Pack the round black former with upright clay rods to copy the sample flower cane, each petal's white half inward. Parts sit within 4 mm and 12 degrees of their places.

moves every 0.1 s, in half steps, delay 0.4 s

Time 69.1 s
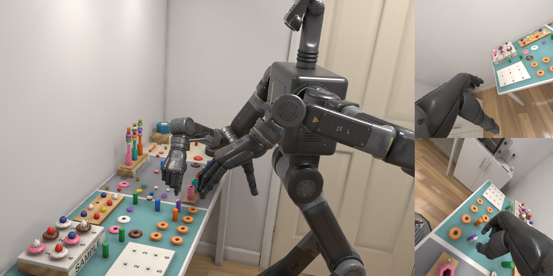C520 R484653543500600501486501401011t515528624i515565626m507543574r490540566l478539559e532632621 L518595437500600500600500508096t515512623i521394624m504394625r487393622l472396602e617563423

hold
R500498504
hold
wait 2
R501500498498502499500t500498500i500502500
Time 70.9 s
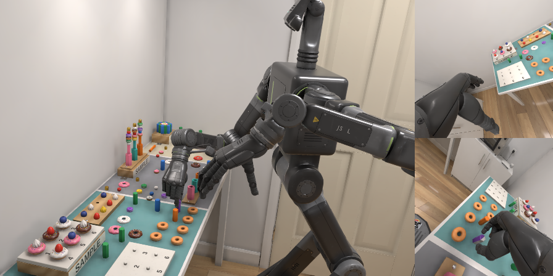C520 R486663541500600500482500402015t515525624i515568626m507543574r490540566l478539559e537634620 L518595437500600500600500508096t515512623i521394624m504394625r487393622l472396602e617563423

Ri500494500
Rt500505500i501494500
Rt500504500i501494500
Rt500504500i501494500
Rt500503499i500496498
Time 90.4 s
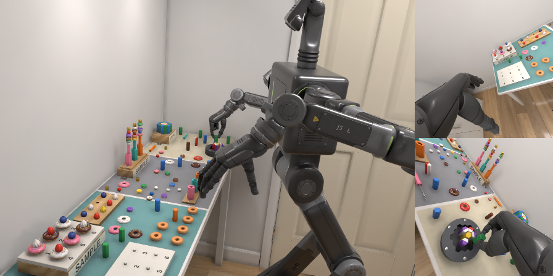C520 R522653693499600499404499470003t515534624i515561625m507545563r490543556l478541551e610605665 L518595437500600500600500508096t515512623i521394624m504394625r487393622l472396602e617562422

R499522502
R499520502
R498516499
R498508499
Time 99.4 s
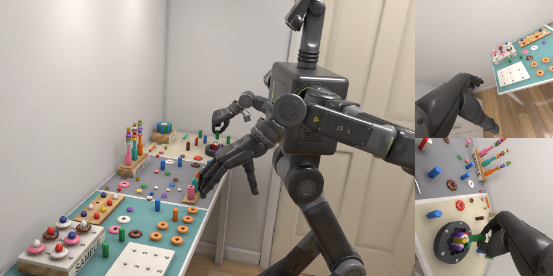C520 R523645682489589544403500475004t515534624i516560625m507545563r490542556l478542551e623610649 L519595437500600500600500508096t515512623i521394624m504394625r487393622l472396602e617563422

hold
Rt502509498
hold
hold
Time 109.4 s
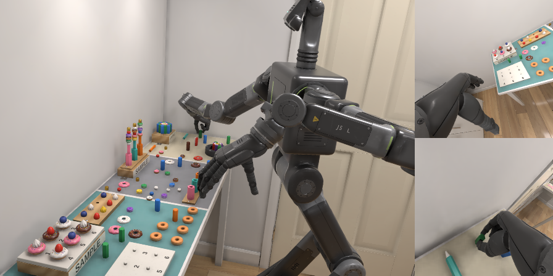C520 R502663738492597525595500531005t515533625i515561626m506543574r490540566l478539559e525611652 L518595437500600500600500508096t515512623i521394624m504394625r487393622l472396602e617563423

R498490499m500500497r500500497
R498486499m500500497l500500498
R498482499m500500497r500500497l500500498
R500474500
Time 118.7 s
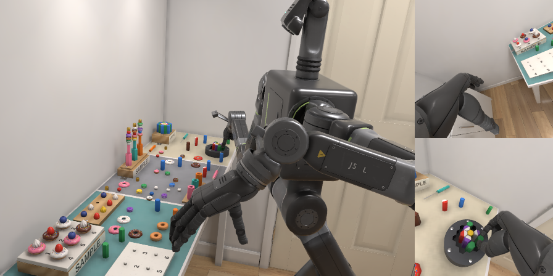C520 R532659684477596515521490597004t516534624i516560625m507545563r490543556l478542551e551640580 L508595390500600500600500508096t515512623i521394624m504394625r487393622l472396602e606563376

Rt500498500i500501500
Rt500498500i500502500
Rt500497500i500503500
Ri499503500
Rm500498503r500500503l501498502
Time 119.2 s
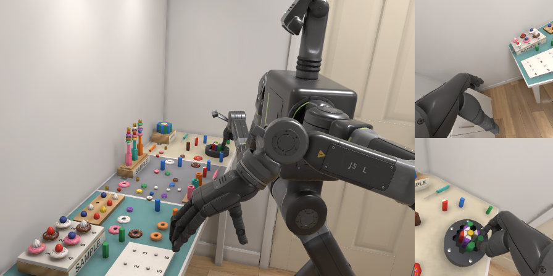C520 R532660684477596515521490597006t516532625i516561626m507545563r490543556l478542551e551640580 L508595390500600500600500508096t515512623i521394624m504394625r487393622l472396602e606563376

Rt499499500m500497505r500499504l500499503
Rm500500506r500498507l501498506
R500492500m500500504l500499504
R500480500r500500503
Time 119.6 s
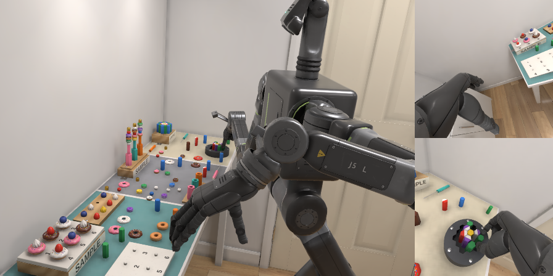C520 R532660684478596515521490597010t516529625i515564626m507545563r490543556l478542551e551640580 L508595390500600500600500508096t515512623i521394624m504394625r487393622l472396602e606563376

R498464499m500500502r500500502l500500502
R494450494m500500502r500500502
R488452481499496497500
R480468460499492497500m499500502r500499501l501500501
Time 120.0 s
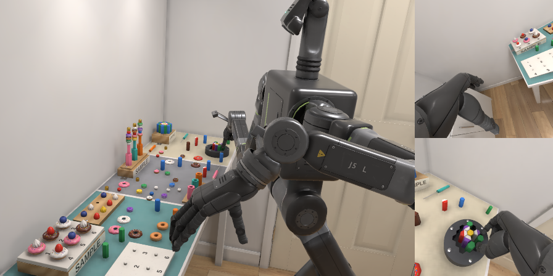C520 R532659684478596515521490597011t515529625i515565626m507543569r490541563l478540557e551640580 L508595390500600500600500508096t515512623i521394624m504394625r487393622l472396602e606563376

R468488433500488496500m499500502r500499501
R456496407500484496500m500500502
R449498389501482494500m500500502l500500501
R445498379501480494500m500501502e525510410
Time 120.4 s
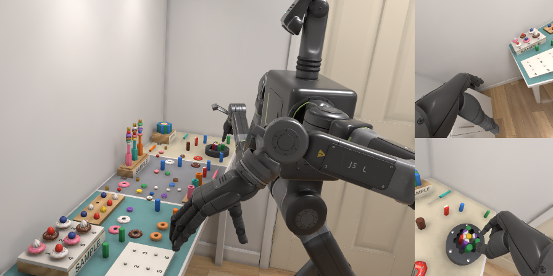C520 R530650681478597514520490598010t515529625i515565626m507543571r490541565l478540558e550640581 L508595390500600500600500508096t515512623i521394624m504394625r487393622l472396602e606563376

R443500375500480493500e565508429
R443502375500480493500e595504453
R445502377500480493500e602498476
R441502374499478494500e595492495
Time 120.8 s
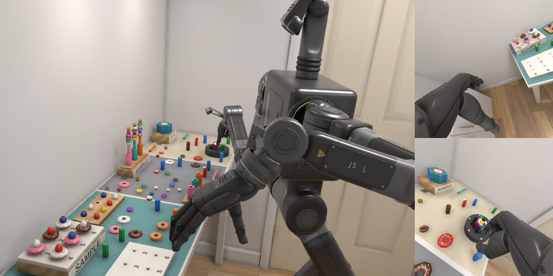C520 R522649661480597513508488599010t515529625i515565626m506543573r490540566l479539559e550642567 L508595390500600500600500508096t515512623i521394624m504394625r487393622l472396602e606563376

R441502374499478494500e579490516
R442502377499478494500e560492537
R443502375497478493500e538494556
R441502374497478493500e511494570
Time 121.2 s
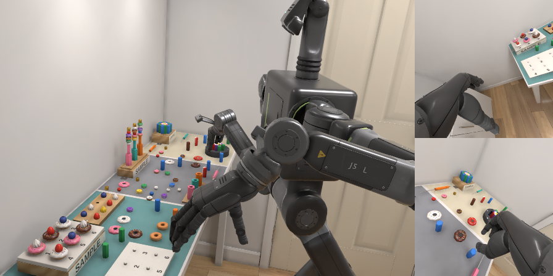C520 R509649631484598511491487599011t515528625i515565626m506543574r490540566l479540560e570642555 L508595389500600500600500508096t515512623i521394624m504394625r487393622l472396602e606562376

R443504375498478492500e483500551
R443504375498478492500e460508508
R443502378499478494500e447512472
R443500375499478494500e443510455
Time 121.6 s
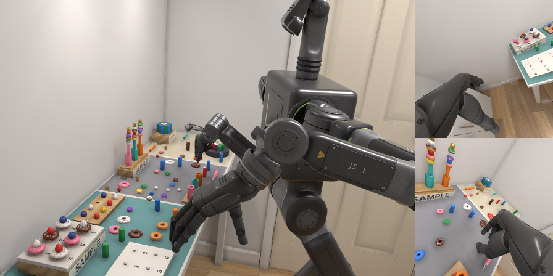C520 R498648607486599509477488597011t515528625i515565626m506543574r490540566l479540560e578641562 L508595389500600500600500508096t515512623i521394624m504394625r487393622l472396602e606563376

R442502373497478493500e437506450
R441500374497478493500e429500470
R442500377497478493500e424498482
R442500380499478494500e420494481
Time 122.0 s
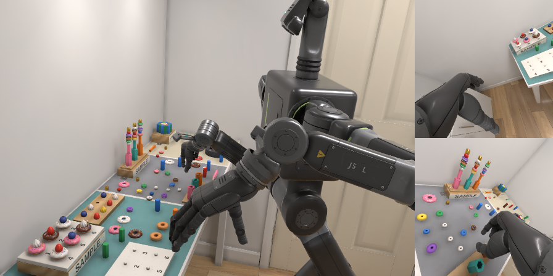C520 R487649581489599507462489592011t515528625i515565626m506543574r490540566l479540560e571642564 L507595390500600500600500508096t515512623i521394624m504394625r487393622l472396602e606563376

R443502378497478493500e414490483
R443500375496480495500e406482484
R443500375496480495500e405474479
R442500377496478495500e408468469
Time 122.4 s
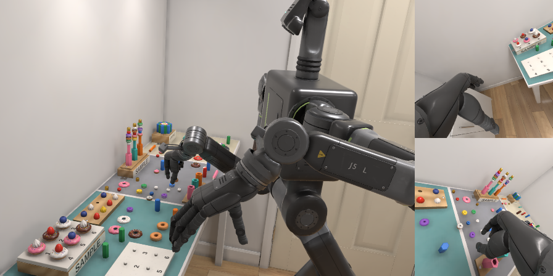C520 R475649554493600505448492585011t515528625i515565626m506543574r490540566l479540560e556643557 L508595389500600500600500508096t515512623i521394624m504394625r487393622l472396602e606563376

R443500378496478495500e411462466
R443500378496478495500e405452467
R448504386496480495500e409446472
R454510403496484495500e423446476
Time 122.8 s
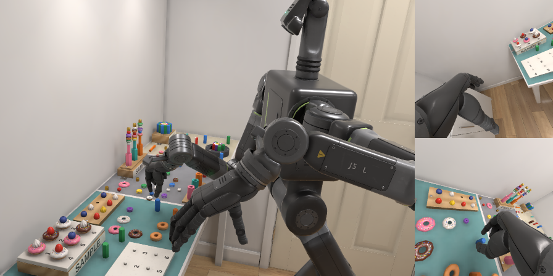C520 R464649527496600503435495576011t515528625i515565626m506543574r490540566l479540560e537639553 L508595389500600500600500508096t515512623i521394624m504394625r487393622l472396602e606563376

R466516430495488497500e442456483
R477520453494492499500e463468491
R489516477497494498500e480482497
R494508494e491492499
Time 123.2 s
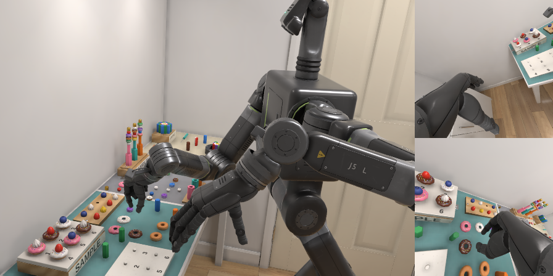C520 R453649502499600502425498566011t515528625i515565626m506543574r490540566l479540560e518630546 L507595389500600500600500508096t515512623i521394624m504394625r487393622l472396602e606563376

hold
hold
hold
hold
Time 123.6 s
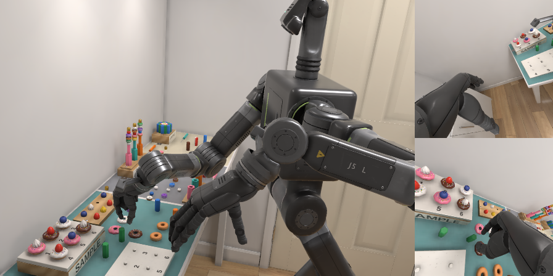C520 R449653493500600501421500561011t515528625i515565626m506543574r490540566l479540560e509623544 L507595389500600500600500508096t515512623i521394624m504394625r487393622l472396602e606562376

hold
hold
R501498503
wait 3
R496500500500502500500t500497500i500503500
R491502499e488490500
R488510500500502500500e486488503
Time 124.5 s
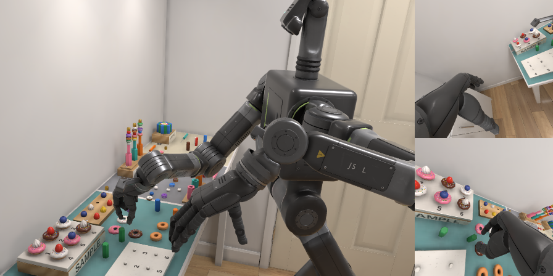C520 R449653493500600500421500561011t515528625i515565626m506543574r490540566l479540560e509623544 L507595389500600500600500508096t515512623i521394624m504394625r487393622l472396602e606563376

R488520504e491492504
R492534502500502500500e492494505
R496540502e492496509
R499534502e493496507
R499524502e495496504
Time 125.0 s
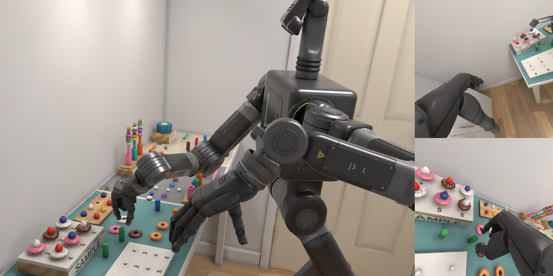C520 R447654493500600500422500562015t515526625i515567626m506544574r490540566l479540560e507621544 L507595389500600500600500508096t515512623i521394624m504394625r487393622l472396602e606563376

Re496496502
hold
R501498503
hold
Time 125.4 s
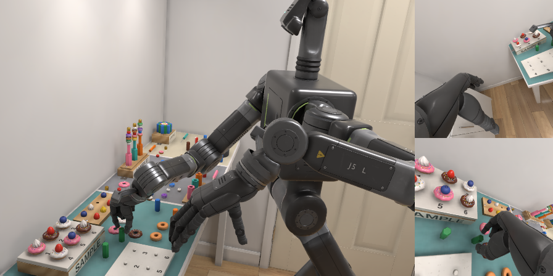C520 R446661493500600501422500563015t515526625i515568626m506544574r490540566l479540560e505620546 L507595389500600500600500508096t515512623i521394624m504394625r487393622l472396602e606563376

Rt500505500i500496500
Rt500507500i500493500
hold
Rt500506500i501493500
Rt500505500i501493500
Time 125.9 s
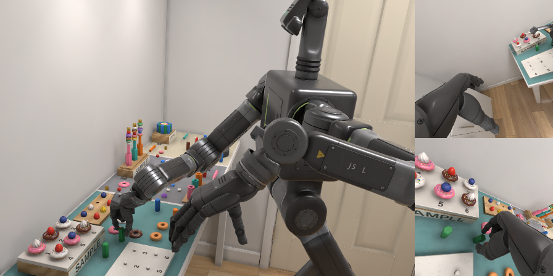C520 R447663493500600500422500563015t515526625i515568626m506544574r490540566l479540560e505620546 L507595389500600500600500508096t515512623i521394624m504394625r487393622l472396602e606563376

Rt500502499i500496499
Rt501506498i501493497m500500498r500501499l500500499
Rt501510496i502491496m500500497r500500497l500500497
Rm500500497l501500497
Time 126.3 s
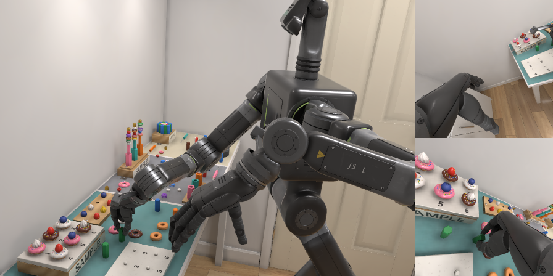C520 R447663493500600500422500563005t515532625i515561626m506544574r490540566l479540560e505620546 L507595389500600500600500508096t515512623i521394624m504394625r487393622l472396602e606563376

R499496502t501511497i502491497m500500497r500500497
R499492502t501510497i501490497m500500497r500500497l501501498e492492502
R499488502t501509498m500500497r500500497l500500498e485488505
R499484502e485486505
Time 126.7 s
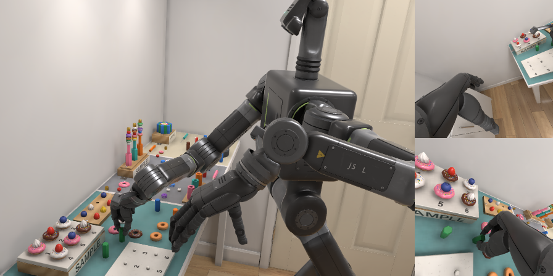C520 R447663493500600500422500563004t515533625i516559626m506544573r490540565l479540558e505620546 L507595389500600500600500508096t515512623i521394624m504394625r487393622l472396602e606563376

R499476502m500500497r500500497l500500498e481482507
R499466502e476476509
R501454506e479478511
R504444512t501510497m500500497r499501498l500501498e484482511
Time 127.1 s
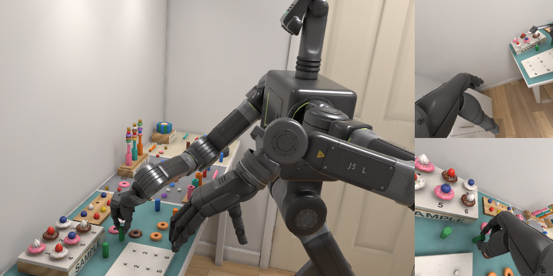C520 R446662493500600500422500563004t515533624i516559626m506544569r490540561l479540555e503619547 L507595389500600500600500508096t515512623i521394624m504394625r487393622l472396602e606563376

R511444528e490490524
R515446540e476476546
R521454558m500501498r500502499l500501499e448438581
R533472588500502500500e449422614
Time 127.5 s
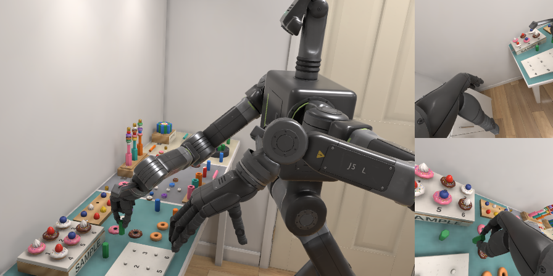C520 R447655493500600500422500563004t515533625i516559626m506544566r491540558l479540553e499615549 L507595389500600500600500508096t515512623i521394624m504394625r487393622l472396602e606563376

R545488617e475436632
R553496631e505460637
R555498635e519456636
R555500635e524434632
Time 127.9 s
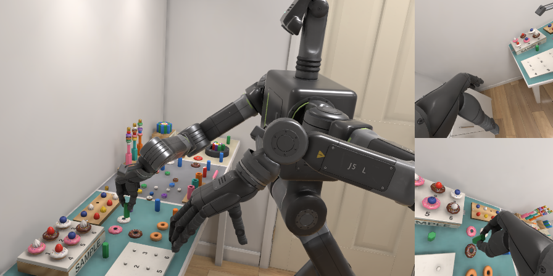C520 R450644500499600500422500563004t515533624i516559626m507544564r490541557l478541552e493608559 L507595389500600500600500508096t515512623i521394624m504394625r487393622l472396602e606563376

R554498634499502497500e535424630
R554500634e559442626
R554500634501502498500e583458621
R555500632501502498500e600460613
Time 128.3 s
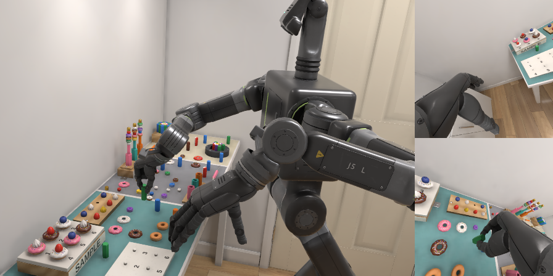C520 R460642526499600500423499563004t515533624i516559626m507545563r490542556l478542551e492597588 L507595390500600500600500508096t515512623i521394624m504394625r487393622l472396602e606563376

R555500632e616452609
R555502632e634448599
R554500634501502498500
R552498633
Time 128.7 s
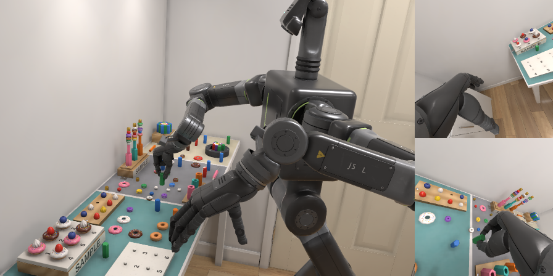C520 R472642554500600500423500564004t515533624i516559626m507545563r490542556l478542551e504585615 L507595390500600500600500508096t515512623i521394624m504394625r487393622l472396602e606563376

R552500633500502500500
R553500631500502500500
R552498633
R552498633
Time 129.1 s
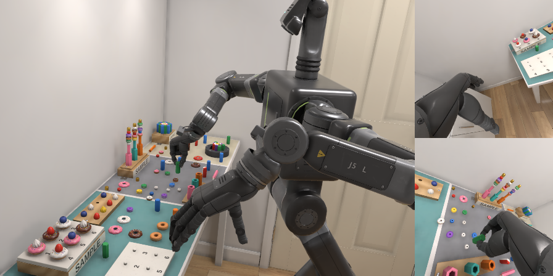C520 R485642585500600500424500565004t515533624i516559626m507545563r490542556l478542551e540570639 L508595390500600500600500508096t515512623i521394624m504394625r487393622l472396602e607563376

R552498633500502500500e611430479
R551500630
R552500633500502500500
R551500630
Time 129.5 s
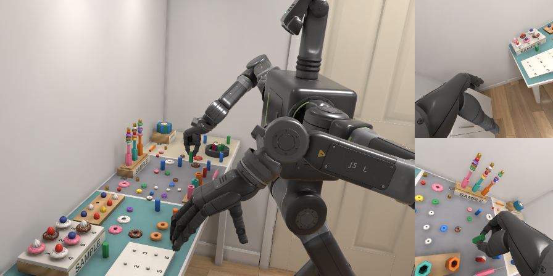C520 R495642609501600500425500566004t515533624i516559626m507545563r490542556l478542551e562556642 L508595390500600500600500508096t515512623i521394624m504394625r487393622l472396602e606563376

R550498629
R551498628500502500500
R552498629
R551498630
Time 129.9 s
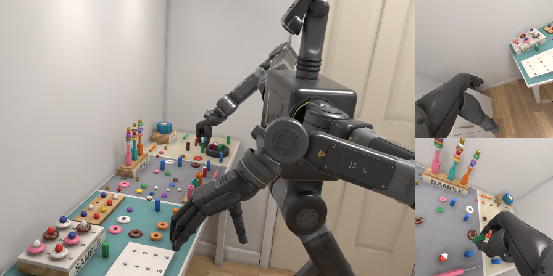C520 R506643637501600500425501567004t515533624i516559626m507545563r490542556l478542551e582543637 L508595390500600500600500508096t515512623i521394624m504394625r487393622l472396602e606563376

R548502624
R541512605502502501500
R531520583
R520522555
